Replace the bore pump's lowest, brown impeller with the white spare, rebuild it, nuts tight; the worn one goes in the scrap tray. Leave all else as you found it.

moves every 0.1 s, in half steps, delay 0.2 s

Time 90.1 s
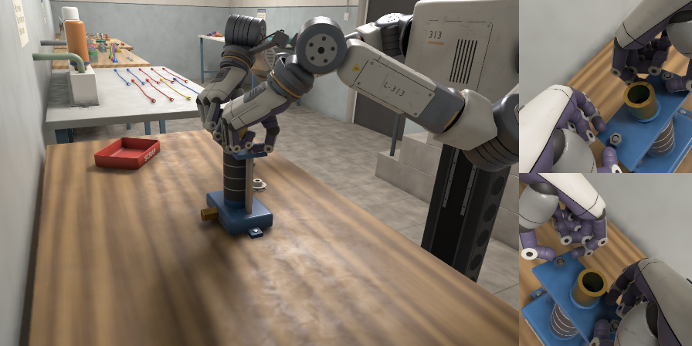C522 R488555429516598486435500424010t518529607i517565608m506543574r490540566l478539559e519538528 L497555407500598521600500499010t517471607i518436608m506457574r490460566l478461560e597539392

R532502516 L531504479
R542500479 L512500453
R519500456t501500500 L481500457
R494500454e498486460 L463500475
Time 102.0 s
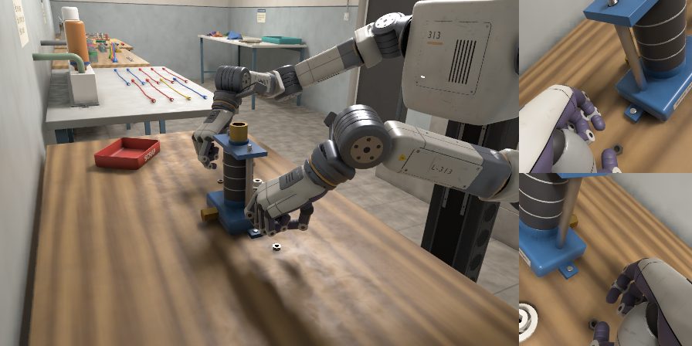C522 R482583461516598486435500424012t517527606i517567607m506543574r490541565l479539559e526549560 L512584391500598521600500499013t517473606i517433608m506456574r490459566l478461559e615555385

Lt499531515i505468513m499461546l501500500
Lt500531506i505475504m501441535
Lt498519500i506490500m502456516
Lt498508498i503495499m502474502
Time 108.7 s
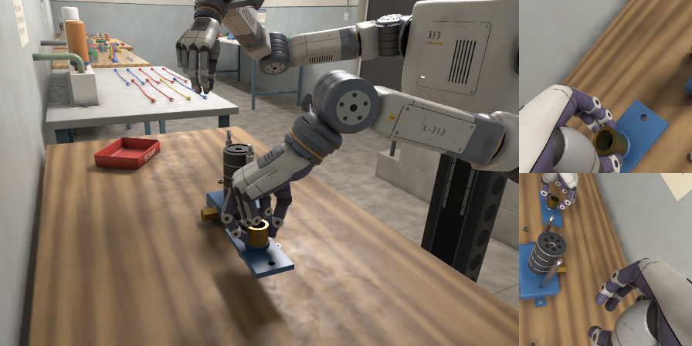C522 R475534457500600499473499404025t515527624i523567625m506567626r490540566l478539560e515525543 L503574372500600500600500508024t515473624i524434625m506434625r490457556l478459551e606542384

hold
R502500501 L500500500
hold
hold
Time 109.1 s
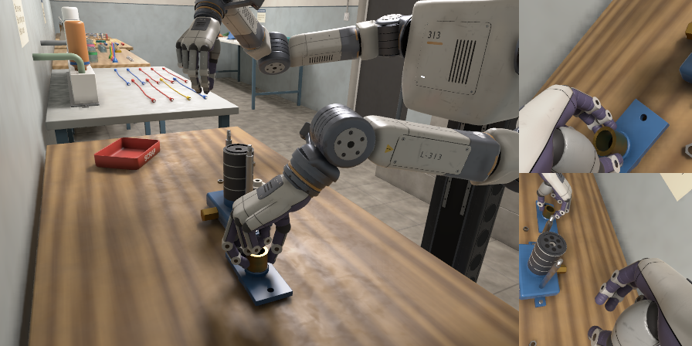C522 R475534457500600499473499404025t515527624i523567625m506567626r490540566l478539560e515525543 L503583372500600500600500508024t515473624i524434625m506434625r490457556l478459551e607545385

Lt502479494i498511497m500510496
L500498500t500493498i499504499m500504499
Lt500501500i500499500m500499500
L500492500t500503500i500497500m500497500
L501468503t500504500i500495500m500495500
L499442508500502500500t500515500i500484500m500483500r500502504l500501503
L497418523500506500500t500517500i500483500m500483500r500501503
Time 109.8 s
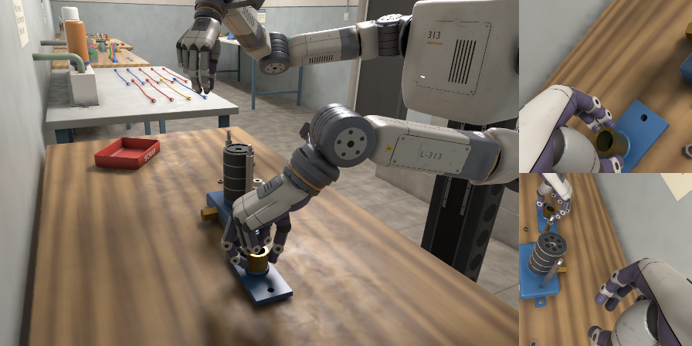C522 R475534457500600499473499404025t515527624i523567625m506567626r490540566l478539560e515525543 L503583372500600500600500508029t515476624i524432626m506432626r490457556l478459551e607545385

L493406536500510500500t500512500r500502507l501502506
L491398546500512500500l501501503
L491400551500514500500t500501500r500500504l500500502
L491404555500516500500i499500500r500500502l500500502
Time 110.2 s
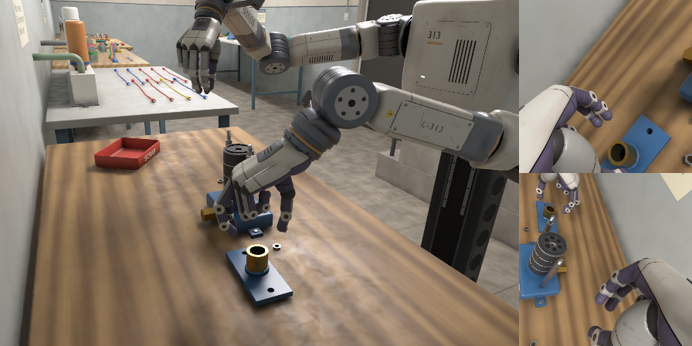C522 R475534457500600499473499404025t515527624i523567625m506567626r490540566l478539560e515525543 L502568376500600500600500505062t515492624i524415626m506415626r490459560l478460554e605540383

L488408562500518500500r500500502
L486428579501520498500
L483448591501524498500r500500501l500500502
L482474603500528500500
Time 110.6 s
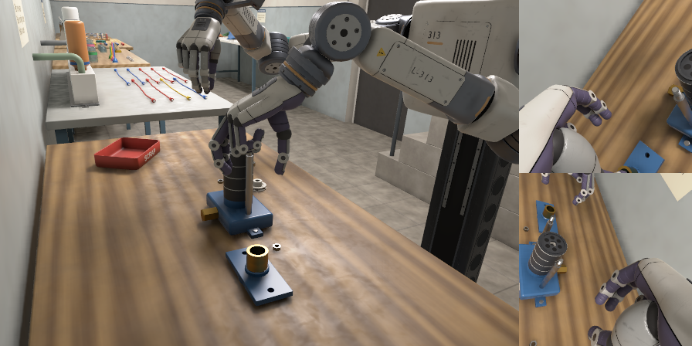C522 R475534457500600499473499404025t515527624i523567625m506567626r490540566l478539560e515525543 L500549387499600500600501494064t515493624i523414625m506414626r490460565l478461558e600531385

L480492607500528500500e470494535
L481508609500528500500l501500500e469498537
L482520601500526500500
L488548569500520500500
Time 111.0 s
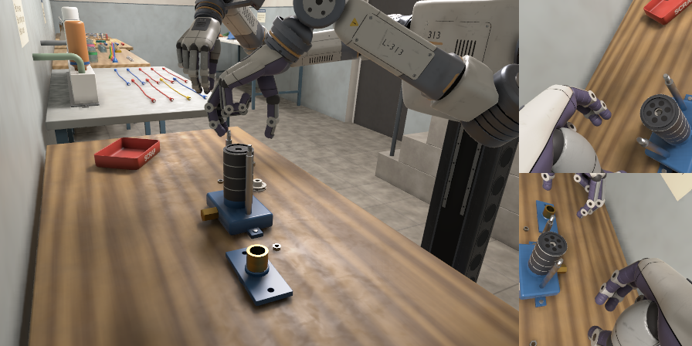C522 R475534457500600499473499404025t515527624i523567625m506567626r490540566l478539560e515525543 L497542406500600500597500476064t515493624i523414625m506414626r490460566l478461560e593528391

L494572534
L497574507
L500554500
L501528498
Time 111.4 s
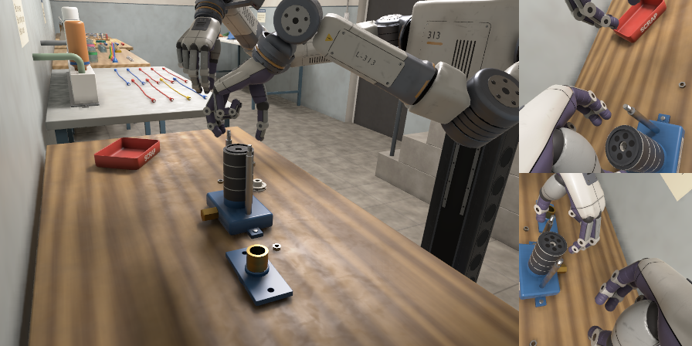C522 R475534458500600499473499404025t515527624i523567625m506567626r490540566l478539560e515525543 L494550421500600499593500463064t515493624i523414625m506414626r490460566l479461559e590532397

hold
hold
hold
Lt500495500i500506500m500505500
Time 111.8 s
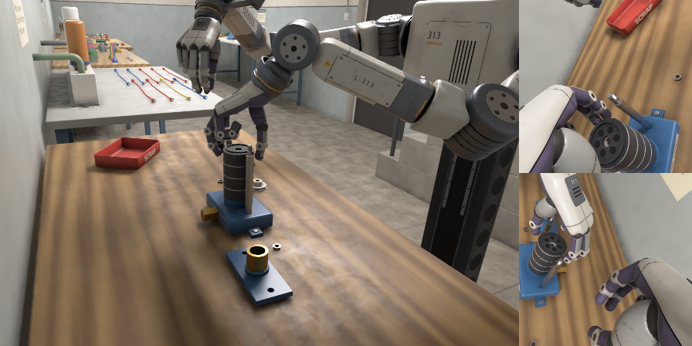C522 R475534457500600499473499404025t515527624i523567625m506567626r490540566l478539560e515525543 L494558421500600500593500464064t515493624i523414625m506414626r490460566l479461559e592536397

Li500510500
L500500500t500495500i500505500m500505500
Lt500501500i500501500m500506500
Lt500496500i500502500m500502499
Lt501487499i500507499m500504498r500500498l500500498
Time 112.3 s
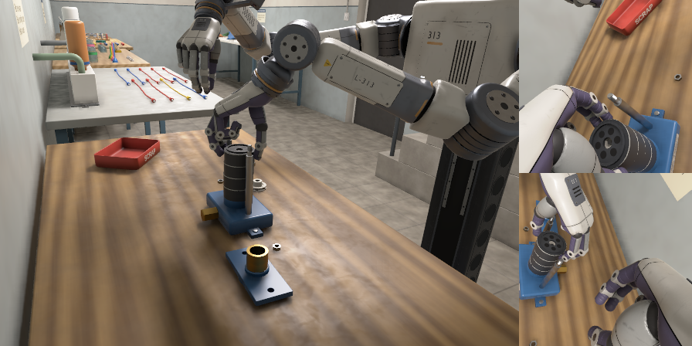C522 R475534457500600499473499404025t515527624i523567625m506567626r490540566l478539560e515525543 L494558421500600500593500464055t515489624i523420626m506419626r490460566l479461559e592536397

Lt501479498i499511499m500508498r500500497
Lt501478497i499511498m500509498r500500497l501500497
Lt502477496i499513498m500511498r500500497
Lr500500497l501500498
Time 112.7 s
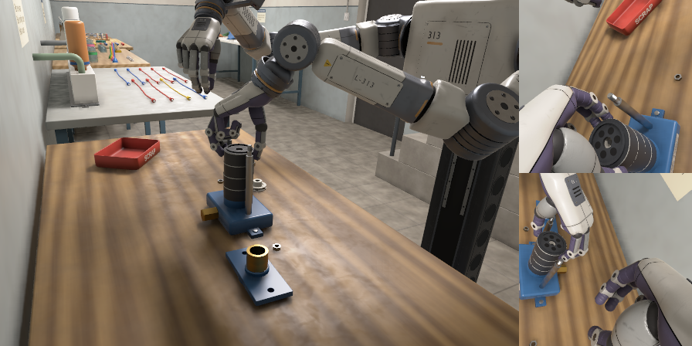C522 R475534457500600499473499404025t515527624i523567625m506567626r490540566l478539560e515525543 L494558421500600500593500464051t515487624i524421625m506421625r490460564l479461558e592536397

L500496500r500500497l500500498
L500472500r500500497l500500498
L501442498
L511416490r500499497l500499498
L526410474
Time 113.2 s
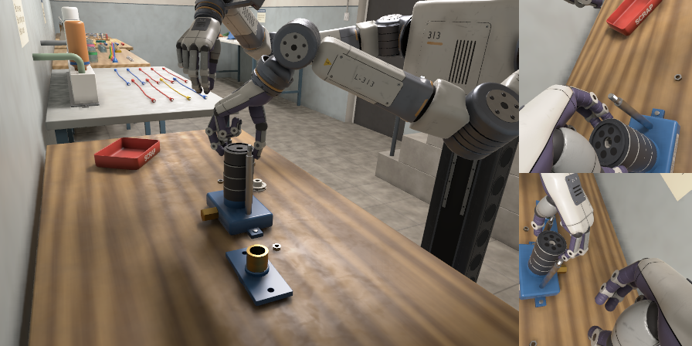C522 R475534457500600499473499404025t515527624i523567625m506567626r490540566l478539560e515525543 L494556421500600500593500464051t515487624i524421625m506421625r490460560l479461554e591535397

L551434448
L572470429r499499499l500499499
L584500416
L584514416e576528435
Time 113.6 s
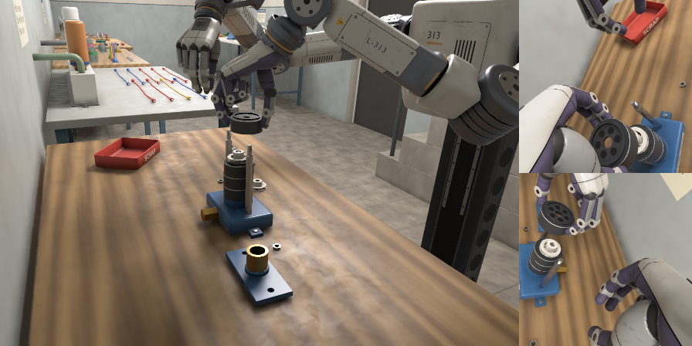C522 R475534458500600499473499404025t515527624i523567625m506567626r490540566l478539560e515525543 L499540416500600499593500464051t515487624i524421625m506421625r491459557l479460552e592529393

L580532421r500498499l500499499
L574552425
L566570433
L562580437
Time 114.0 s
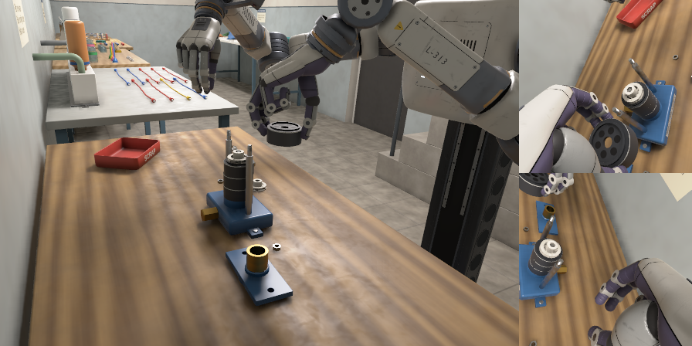C522 R475534457500600499473499404025t515527624i523567625m506567626r490540566l478539560e515525543 L515542400499600499593500464051t515487624i524421625m506421625r490458556l478458551e607535380

L558586442
L558588442
L553590447
L549594452
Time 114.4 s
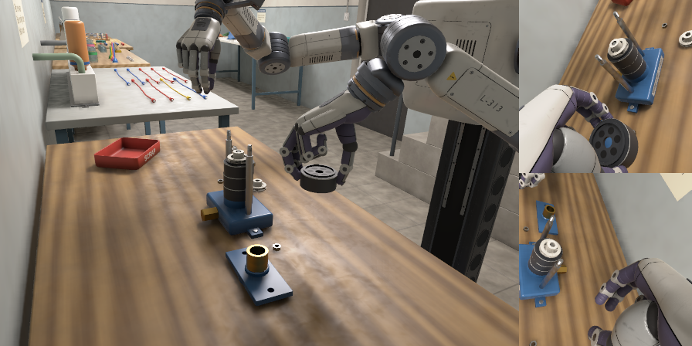C522 R475534457500600499473499404025t515527624i523567625m506567626r490540566l478539560e515525543 L528558387500600500593500464051t515487624i524421625m506421625r490457556l478458551e623544374

L534594467
L519592482
L504574495
L500554500
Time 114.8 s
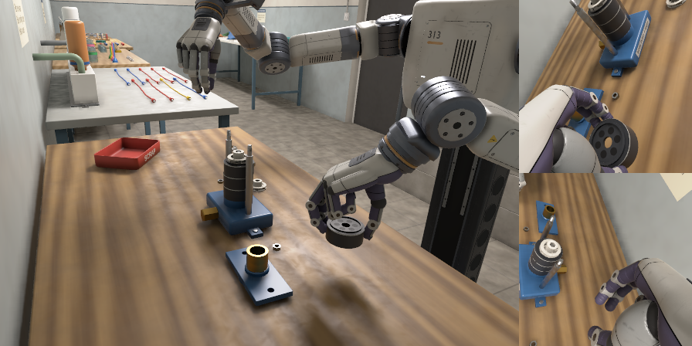C522 R475534457500600499473499404025t515527624i523567625m506567626r490540566l478539560e515525543 L537576378500600500593500464051t515487624i524421625m506421625r490457556l478458551e636552373

L499528502
hold
hold
hold
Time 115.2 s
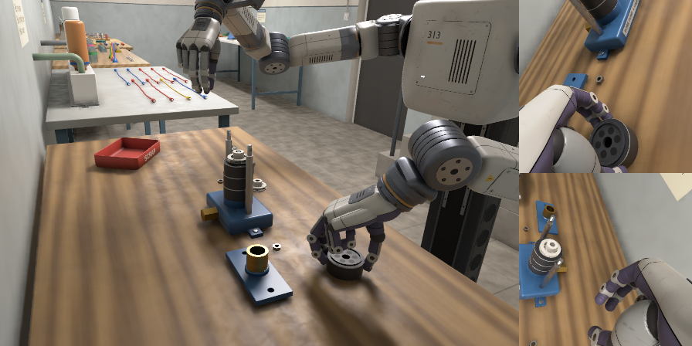C522 R475534457500600499473499404025t515527624i523567625m506567626r490540566l478539560e515525543 L538588377500600500593500464051t515487624i524421625m506421625r490457556l478458551e638556375

Lt501489499i499507499m500505499
L500498500t500501500i500501500m500501500
L500496500t500502500i500498500m500498500
L500490500t500503500i500495500m500496500
L500468500t500504500i500493500m500493500r500501502l500501501
L497440503i500495500r500504504l501503503
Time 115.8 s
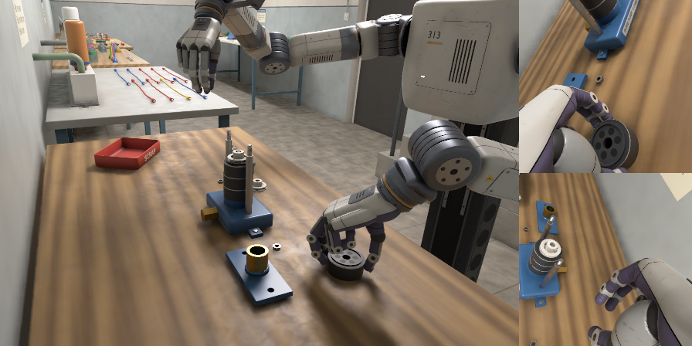C522 R475534457500600499473499404025t515527624i523567625m506567626r490540566l478539560e515525543 L538587377500600499593500464054t515490624i524420625m506421625r490457556l478458551e638556375

L483416514t500501500i500498500m500497500r500501505l500501503
L469404530r500501503l501502504
L454404546r500500502l501501505
L447408553r500500502
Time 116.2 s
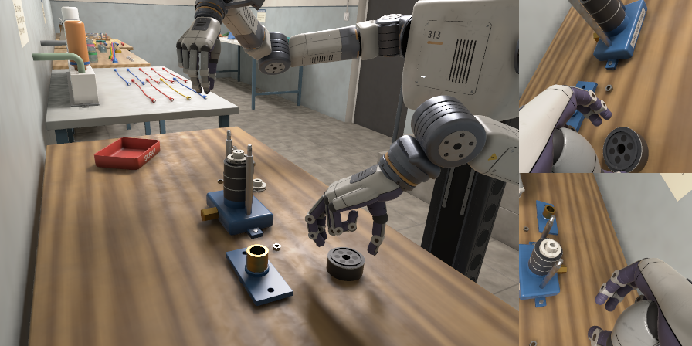C522 R475534457500600499473499404025t515527624i523567625m506567626r490540566l478539560e515525543 L537577378500600499593500464064t515493624i524414625m506414625r490459560l478460553e636553373

L442412558r500500502l500500503
L442414558r500500502
L439420561r500500502
L436426564r500500502
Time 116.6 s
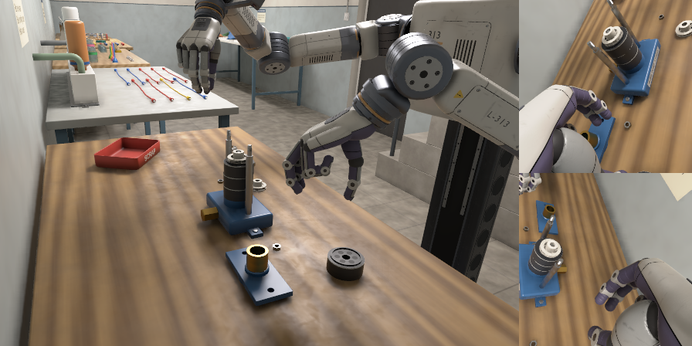C522 R475534457500600499473499404025t515527624i523567625m506567626r490540566l478539560e515525543 L527559388500600500593500464063t515493624i524414625m506414625r490459563l479461558e622545375

L428444571r500500502
L423464578
L419484583
L419498581
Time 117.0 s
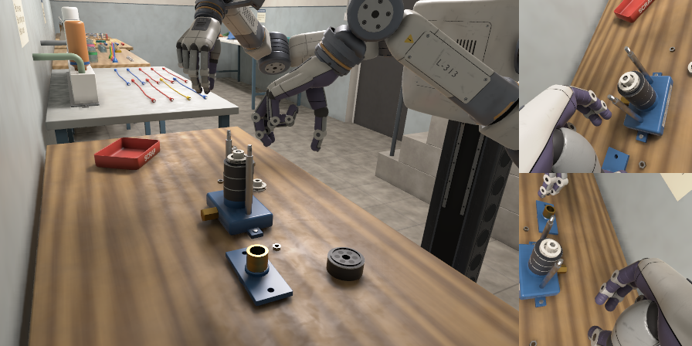C522 R475534457500600499473499404025t515527624i523567625m506567626r490540566l478539560e515525543 L514544401500600500593500464063t515493624i524414625m506414625r490459565l479461559e606536381

L427526573
L440554559e464504548
Re498494504 L463580534e489524526
L486592512e509542508
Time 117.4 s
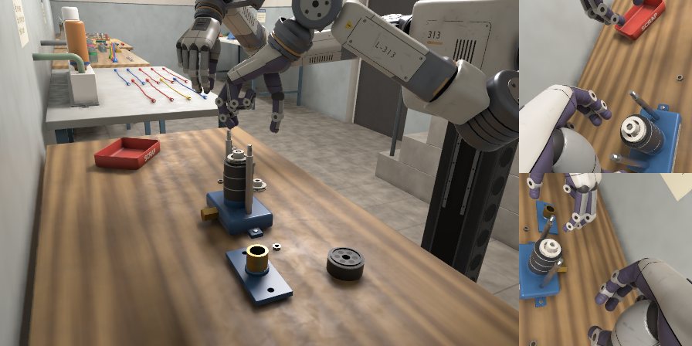C522 R475534457500600499473499404025t515527624i523567625m506567626r490540566l478539560e515525543 L498544417501600500593499464063t515493624i524414625m506414625r490459566l479461559e592530394

L500580500e516546503
L503560499
L500532500
hold
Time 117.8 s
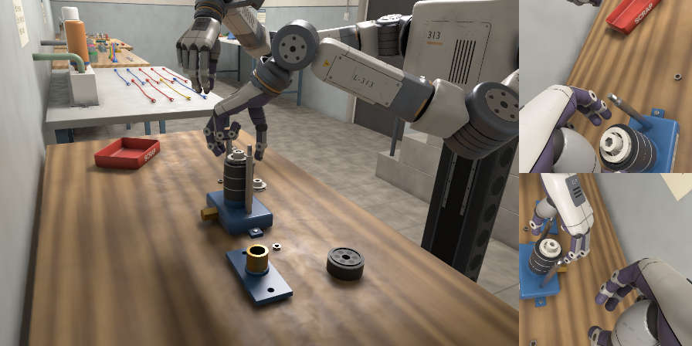C522 R475534457500600499473499404025t515527624i523567625m506567626r490540566l478539560e515524544 L494560421500600500593500464063t515492624i524414625m506414625r490459566l479461559e592537397

hold
hold
Lt500494500i500506500m500506500
Lt500496500i500502500m500501500
Lt501485499i499507500m500507499r500500499l500500499
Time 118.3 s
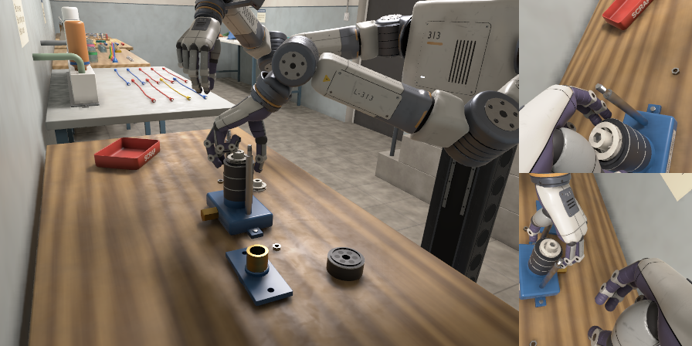C522 R475534457500600499473499404025t515527624i523567625m506567626r490540566l478539560e515524544 L494564421500600500593500464063t515492624i524414625m506414625r490459566l479461559e593539398

Lt500496500i500505500m500505500r500501500l500500501
Lt500502500i500501500m500501500
Lt500487498i499506499m500505499r500500499l501500499
Lt502471494i499512498m500511497r500500497l501500497
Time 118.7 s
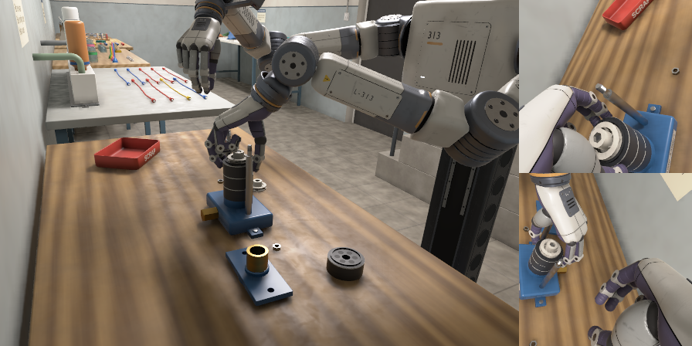C522 R475534457500600499473499404025t515527624i523567625m506567626r490540566l478539560e515524544 L494564421500600500593500464053t515486624i524418626m506419625r490460565l478461559e593539398

Lt503462490i499517497m500516496
Lt503465490r500500497l501500497
Lt503464490i498520497m499518496r500500497
Lr500500497l501499498
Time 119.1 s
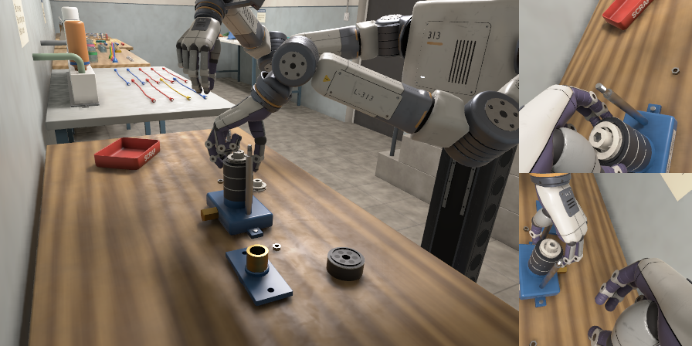C522 R475534457500600499473499404025t515527624i523567625m506567626r490540566l478539560e515524544 L494564421500600500593500464050t515484624i524419625m506420625r490460563l479461557e593539397

Lr500500497l500500498
L500496500
L500482500r500499498l500500498
L500466500
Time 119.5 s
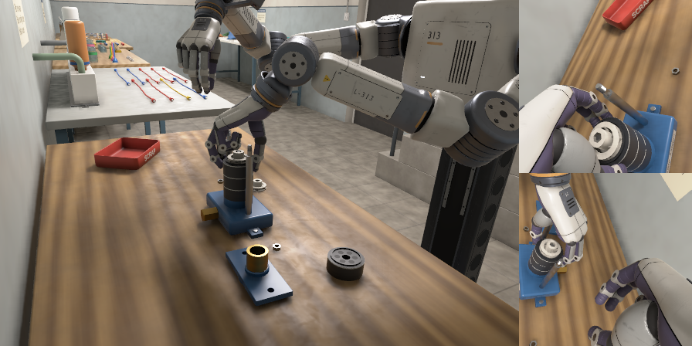C522 R475534457500600499473499404025t515527624i523567625m506567626r490540566l478539560e515524544 L494564421500600500593500464050t515485624i524420625m505420625r490460559l479461554e593539397

L500450500
L502442501r499499498l500499499
L502434501
L504436500
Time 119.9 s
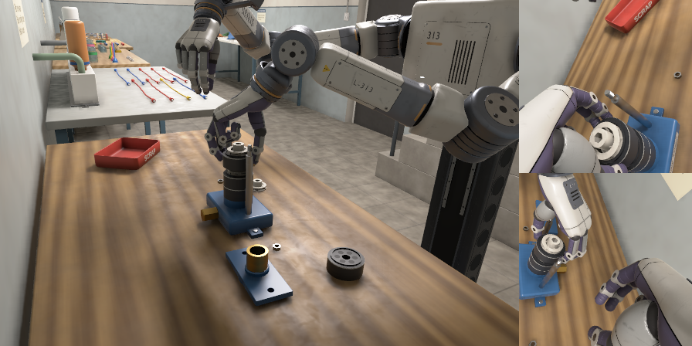C522 R475534457500600499473499404025t515527624i523567625m506567626r490540566l478539560e515524544 L494558421500600500593500464050t515485624i524420625m505420625r491459558l479461552e592537397

L521428487r500498499l500499499
L546428474
L577448457
L597482448
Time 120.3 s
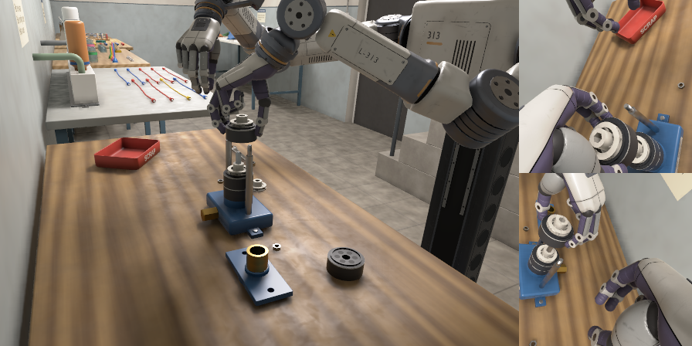C522 R475534457500600499473499404025t515527624i523567625m506567626r490540566l478539560e515524544 L496544420500600499593500464050t515485624i524420625m505420625r490458556l478459551e590531396

L603514442
L601532443e589544436
L589558451
L575582458
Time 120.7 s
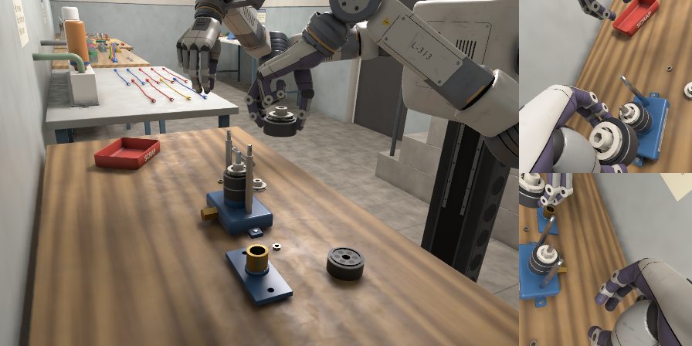C522 R475534457500600499473499404025t515527624i523567625m506567626r490540566l478539560e515524544 L515541409499600499593501464050t515485624i524420625m505420625r490457556l478459551e602534384

L565600465
L557604468
L552608470
L546608474
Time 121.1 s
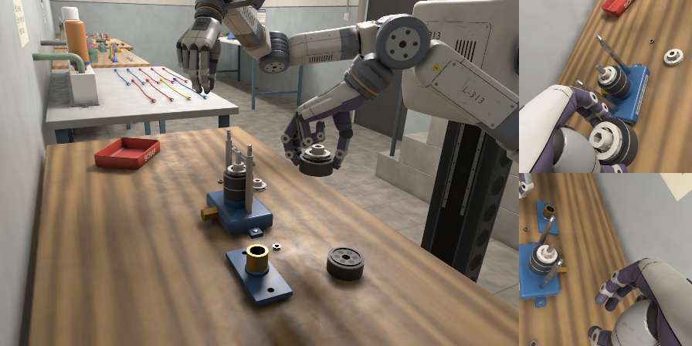C522 R475534457500600499473499404025t515527624i523567625m506567626r490540566l478539560e515524544 L529557401499600499593500464050t515485624i524420625m505420625r490457556l478459551e619545376

L531604483
L517596492
L506578496
L503556499
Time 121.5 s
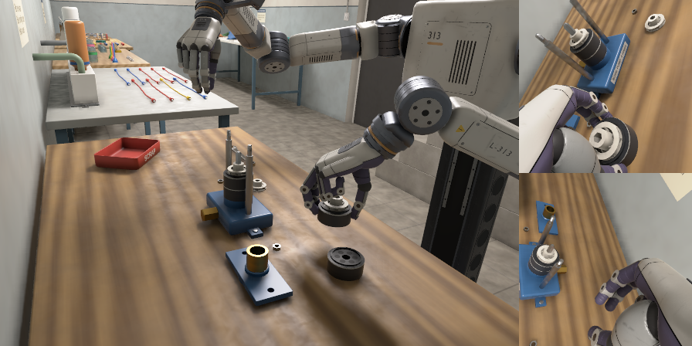C522 R475534457500600499473499404025t515527624i523567625m506567626r490540566l478539560e515524544 L537578397500600500593500464050t515485624i524420625m505420625r490457556l478459551e634555375

L500528500
hold
hold
hold
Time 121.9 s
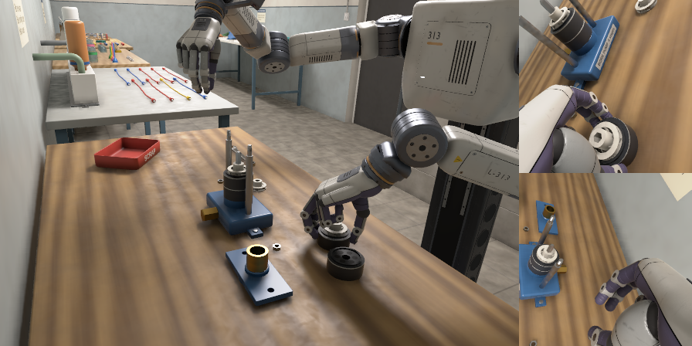C522 R475534457500600499473499404025t515527624i523567625m506567626r490540566l478539560e515524544 L538587397500600500593500464050t515485624i524420625m505420625r490457556l478459551e638560377

Lt501481497i499510499m501509498
L500498500t500499500i500500501m500501500
L500496500t500502500i500498500m500498500
L500492500t500504500i500496500m499496500
L500468500t500509500i500492500m500492500r500501502l500501501
L497440501t500507500i500494500r500503503l501502505
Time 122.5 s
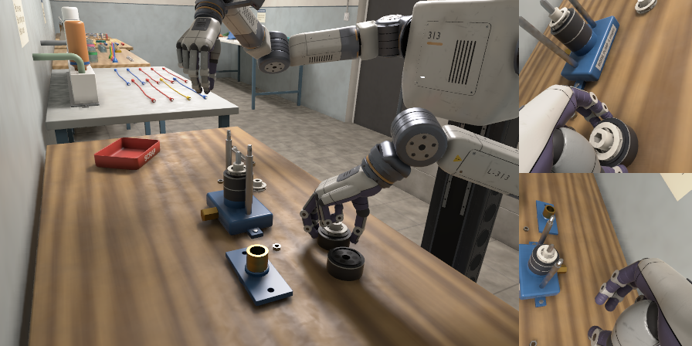C522 R475534457500600499473499404025t515527624i523567625m506567626r490540566l478539560e515524544 L538587397500600500593500464054t515487624i524418626m506419625r490457556l478459551e637560377

L486414507t500503500i500500499m501499500r500502506l500501504
L474402515t500499500r500501504l500501503
L459394524t500498500i500502500l500500502
L451396527r500500502
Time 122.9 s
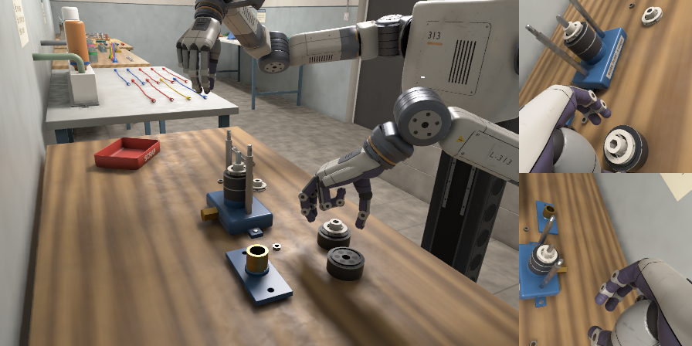C522 R475534457500600499473499404025t515527624i523567625m506567626r490540566l478539560e515524544 L537577397500600499593500464067t515494625i524412626m506412625r490460560l478461555e634556375

L446400529l501500502
L443404530r500500502
L434414537r500500502l500500502
L423432543r500500502l500500502
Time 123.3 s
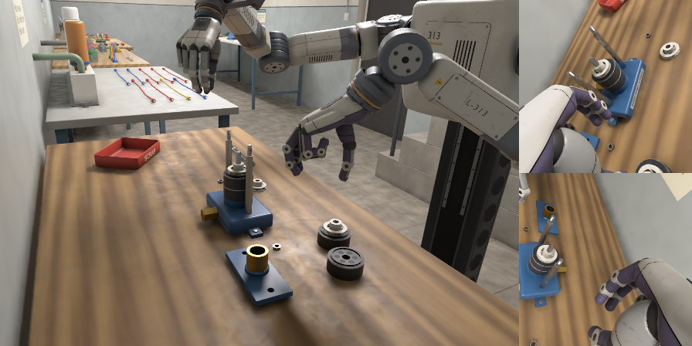C522 R475534457500600499473499404025t515527624i523567625m506567626r490540566l478539560e515524544 L528557402500600500593500464064t515493625i524414626m506414625r490460563l478461557e620547376

L411458551r500500502
L403482554
L400502555
L406520551
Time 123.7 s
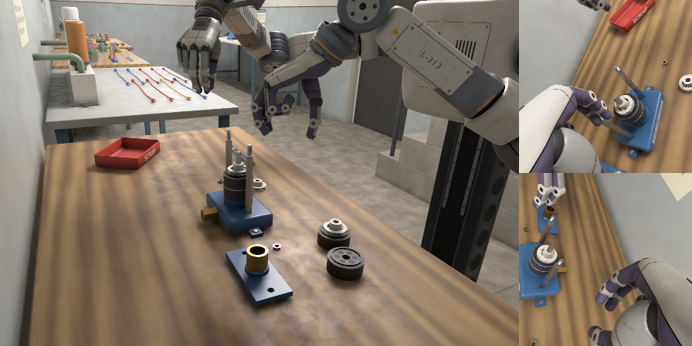C522 R475534457500600499473499404025t515527624i523567625m506567626r490540566l478539560e515524544 L513543410500600500593500464064t515493624i524414626m506414625r490460565l478461559e603536384

L434556537
L463590519
L488610503
L496604498
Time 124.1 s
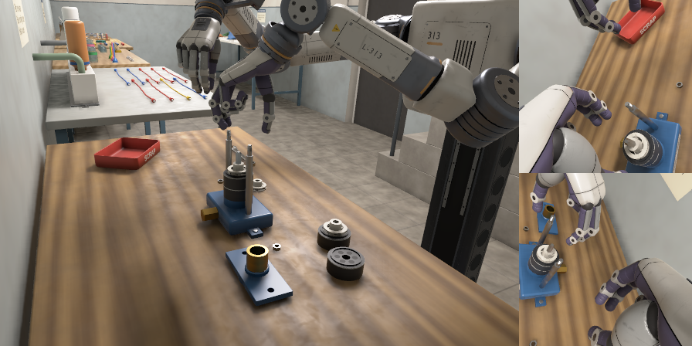C522 R475534457500600499473499404025t515527624i523567625m506567626r490540566l478539560e515524544 L495546420501600500593499463064t515493624i524414626m506414625r490460566l478461559e590531396

L501582498
L502560501
L502530501e508510497
hold
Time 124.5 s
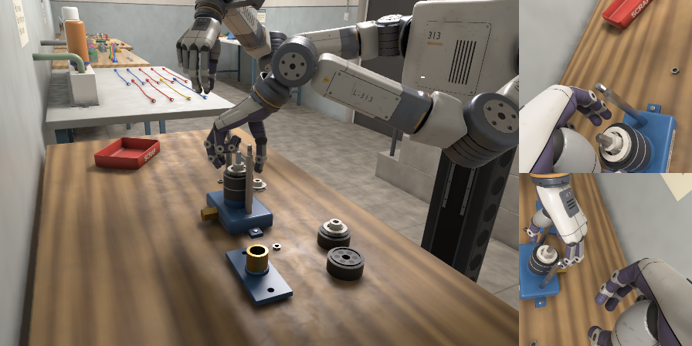C522 R475534457500600499473499404025t515527624i523567625m506567626r490540566l478539560e515524544 L494566421500600500593500464064t515493624i524414626m506414625r490460566l478461559e593541398

hold
L500500500
hold
Lt500489500i500511500m500512500
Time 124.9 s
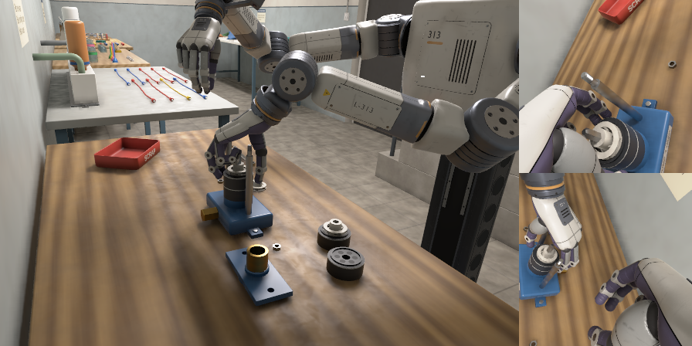C522 R475534457500600499473499404025t515527624i523567625m506567626r490540566l478539560e515524544 L494570421500600500593500464064t515493624i524414626m506414625r490460566l478461559e594542398

hold
Lt500497500i500501500m500501500
Lt501486498i499504499m500504498r500500498l501500499
Lt502472494i499511498m500511496r500500497l501500497
Lt502466491i498517497m500516495r500500497
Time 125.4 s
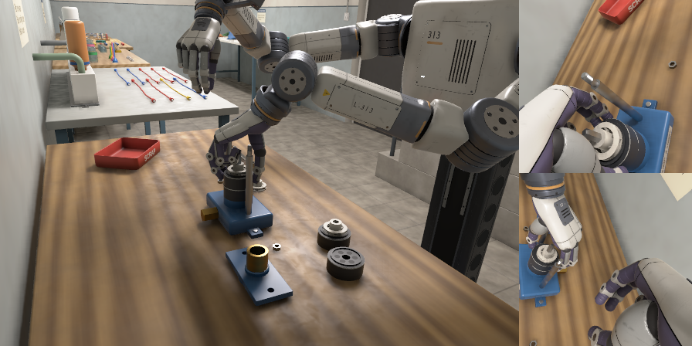C522 R475534457500600499473499404025t515527624i523567625m506567626r490540566l478539560e515524544 L494570421500600500593500464053t515488625i524420626m506420626r490460566l478461559e594542398

Lt502468492r500500497l501500497
Lt502465491i498521497m499520495r500500497
Lr500500497l500500498
Lt503465490r500500497l500500498
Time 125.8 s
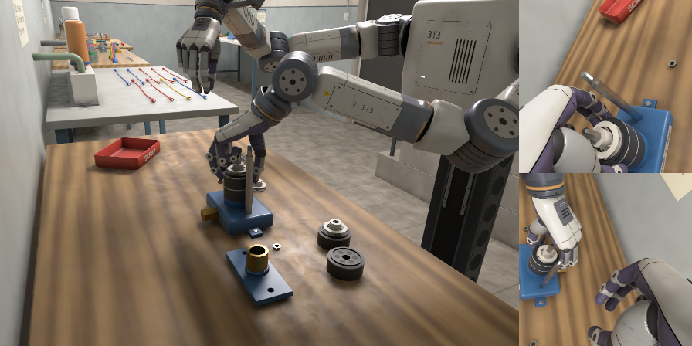C522 R475534457500600499473499404025t515527624i523567625m506567626r490540566l478539560e515524544 L494570421500600500593500464050t515485624i524419625m506420625r490460562l479461556e594542398

L500492500
L500476500t503464490r500499497l500499498
L500460500
L499446502
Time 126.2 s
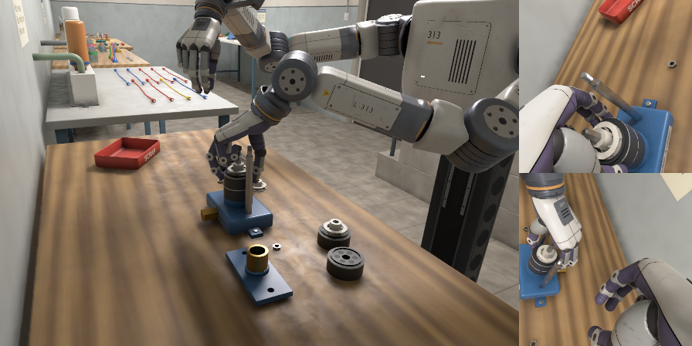C522 R475534457500600499473499404025t515527624i523567625m506567626r490540566l478539560e515524544 L494570421500600500593500464050t515485624i524420626m505421625r490460559l479461554e594542398

L501442503t502464490m500518495r499499499l500499499
L502438501
L500440500t501465490i499518496m500517495r499499499l500499499
L502444501
